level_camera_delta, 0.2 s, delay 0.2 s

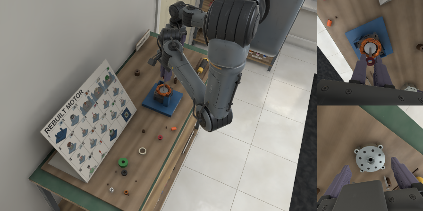R 142 1007 1242, 0 100 0, 95 0 32, 91. L 86 906 900, 0 100 0, -52 0 85, 20. Base. Camera 1087, 5 78 63, 100 -6 0

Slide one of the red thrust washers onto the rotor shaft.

R500500500 L500528501500500500495 B500500500
